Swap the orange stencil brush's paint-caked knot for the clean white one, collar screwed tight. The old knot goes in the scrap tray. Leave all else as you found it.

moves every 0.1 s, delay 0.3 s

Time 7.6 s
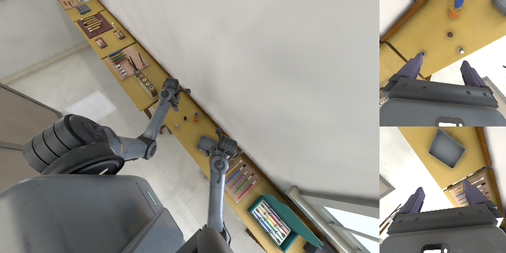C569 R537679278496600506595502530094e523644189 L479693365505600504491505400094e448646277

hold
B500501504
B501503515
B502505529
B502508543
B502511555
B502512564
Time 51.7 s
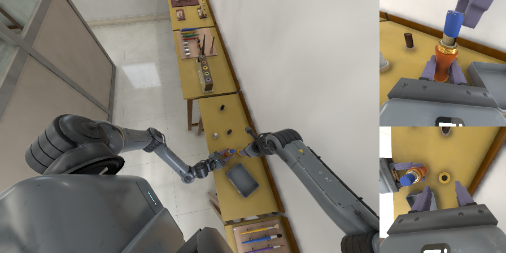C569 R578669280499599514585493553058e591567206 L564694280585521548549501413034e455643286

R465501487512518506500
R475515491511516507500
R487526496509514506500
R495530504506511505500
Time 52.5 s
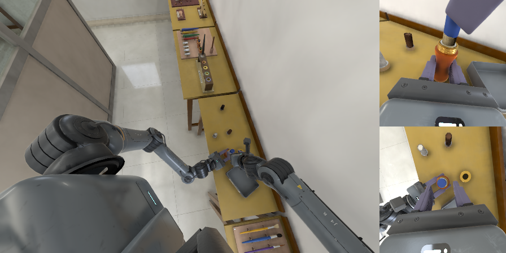C569 R560674276498592540600499507050e597581188 L563694280585521548549501413034e455643286

hold
hold
hold
R500500500500500500460
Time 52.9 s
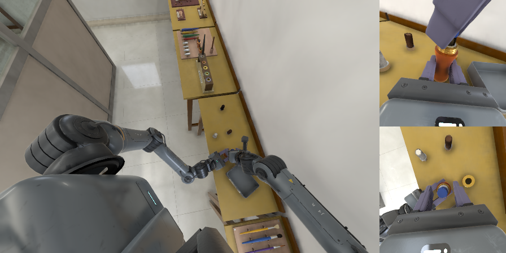C569 R560677280498591540600500506050e595582192 L564694280585521548549501413034e455643286

R500500500500500500460
R500500500500500500460
R500500500500500500460
R500500500500500500470
hold
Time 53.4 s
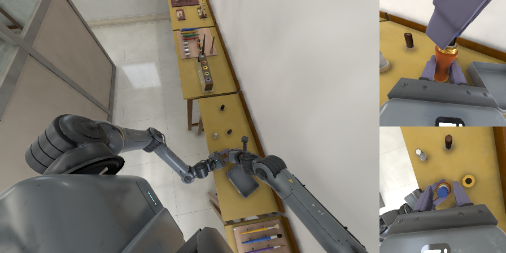C569 R560677279498591541600500507038e595582192 L564694280585521548549501413034e455643286

R500499500
R500496500
R500493500
R500490501
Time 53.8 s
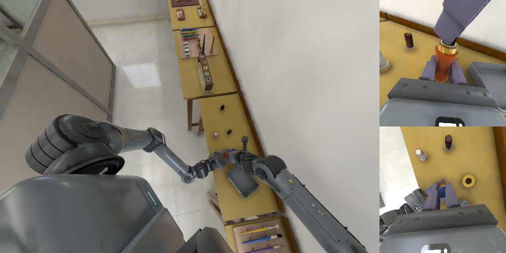C569 R560677279498591541600500507019e595582192 L564694280585521548549501413034e455643286

R500486501
R500483501
R500484500
R500492499
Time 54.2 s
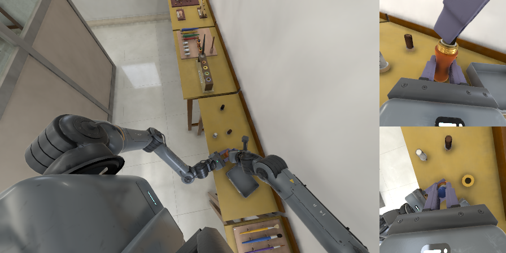C569 R560675279498592540600499507019e596580192 L564693280585520548549500413034e455643286

hold
R500500500
hold
hold
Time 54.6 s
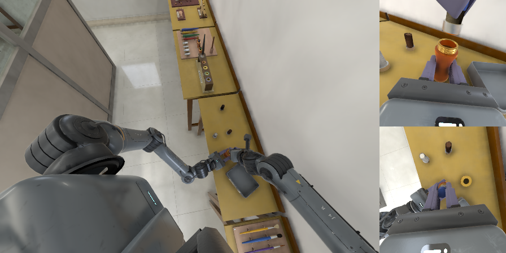C569 R560669280498591541600500507019e596578191 L564694280585521548549501413034e455643286

hold
hold
R501501499
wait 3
R501493498500504501500
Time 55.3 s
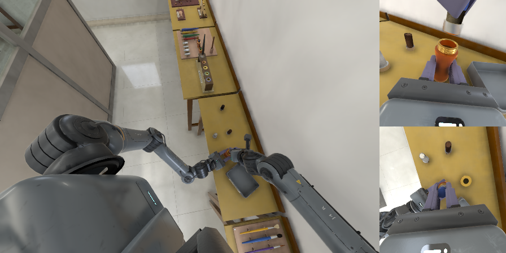C569 R560670279498591540600500507019e596578191 L564694280585521548549501413034e455643286

R502489495500507501500
R507494487499510501500
R511504478498512500500
R515513468498515500500
R518519462499517500500
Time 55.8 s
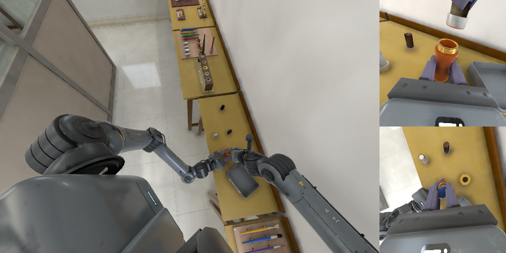C569 R561667278500591541600501499019e597577188 L564694280585521548549501413034e455643286

R520522459499518499500e504508469
R520522458499518499500
R520521459500518499500
R520523460501518499500
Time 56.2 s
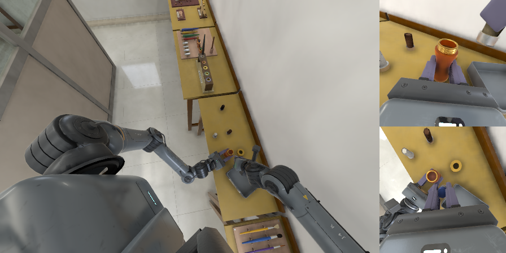C569 R568673263509592537597500476019e599580177 L564694280585521548549501413034e455643286

R515526468501516499500
R510528479501515499500
R506526491501512499500
R502523498502509500500
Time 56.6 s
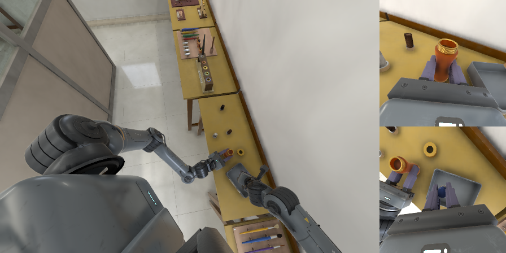C569 R577683246520592534587499450019e599585163 L564694280585521548549501413034e455643286

R501516500501505500500
R500511500500501500527
hold
hold
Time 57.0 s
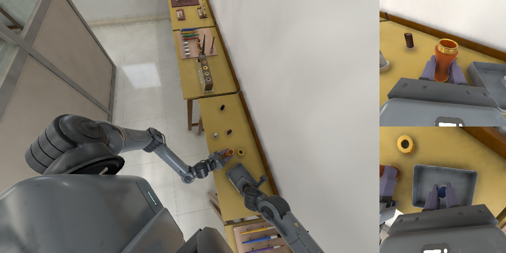C569 R579694242526591532577500437019e597592162 L563694280585521548549501413034e455643286

R500500500
hold
hold
hold
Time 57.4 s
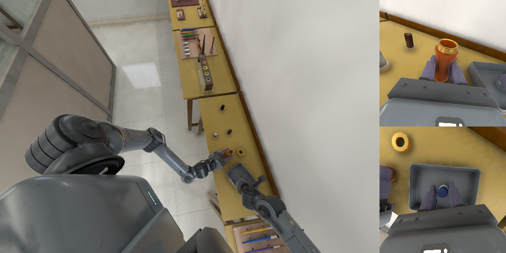C569 R579696242526591531577500437045e596592163 L564694280585521548549501413034e455643286

hold
R500492500500499500500e503493501
R500482500500498499500
R500470501499497499500
R498463503498495500500
R495460511498494500500
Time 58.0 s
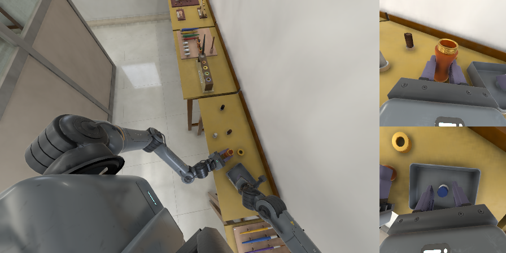C569 R579693242526591532578500438046e597589162 L563694280585521548549501413034e455643286

R491462520498493499500
R484470531499493500500
R479480540499493501500e498491546
R477489545498493501500
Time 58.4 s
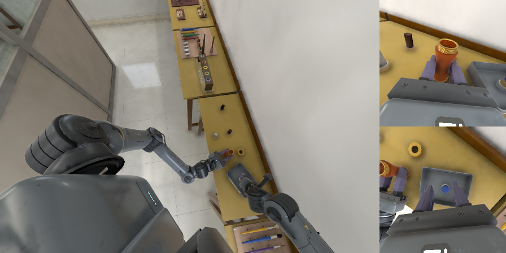C569 R577677245524592532583498444046e599582166 L564694280585521548549501413034e455643286

R476495546498493500500
R476497546499493501500
R475498546499493501500
R476498546500494501500
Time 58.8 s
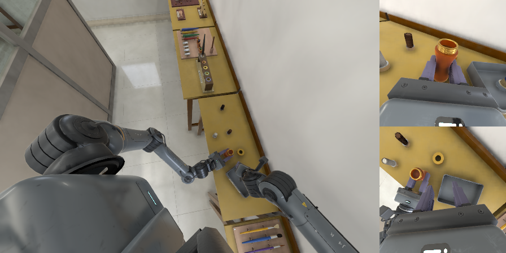C569 R568670262520593532588497453046e597580187 L564694280585521548549501413034e455643286

R476497547500494501500
R476497546499493501500
R476498545500493501500
R477504543500493501500
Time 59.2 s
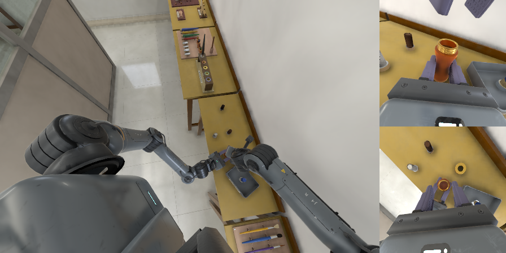C569 R557669283515593533593498462046e589582206 L564694280585521548549501413034e455643286

R479511539500493501500e472504532
R484521529500493501500e477507523
R490529518500493500500
R496528508500495500500
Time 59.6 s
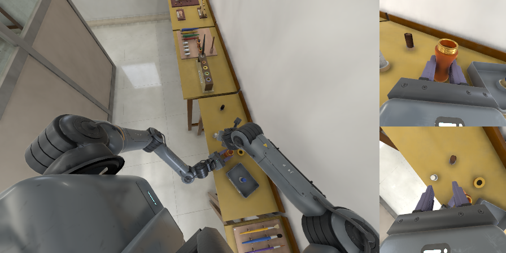C569 R547670302510594533596499473046e577582222 L564694280585521548549501413034e455643286

R499520503
R501510500501499500500
R500503499
hold
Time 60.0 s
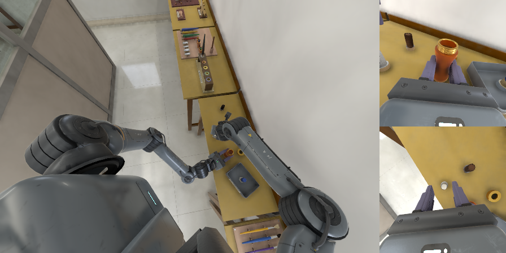C569 R543680309507594533598500481046e571587226 L563694280585521548549501413034e455643286

hold
R501509501
R501518501
R500525500499500501500
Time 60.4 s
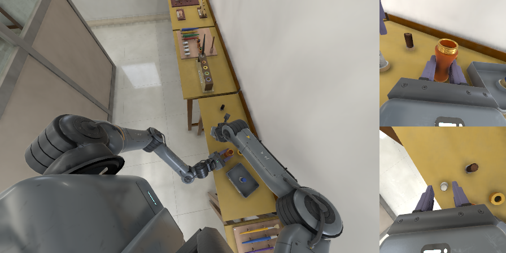C569 R543682309507594534598500482046e572588225 L564694280585521548549501413034e455643286

R500527500
R500524500500500500500
R501516500
R500508500
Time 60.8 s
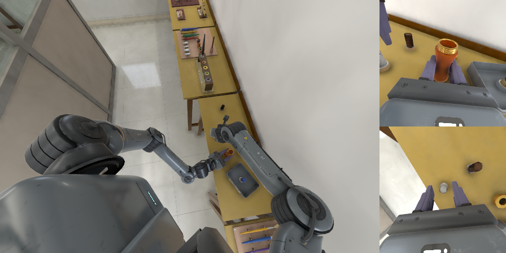C569 R543690309506594533598500481046e568593226 L564694280585521548549501413034e455643286

hold
hold
hold
R501500500500500500471
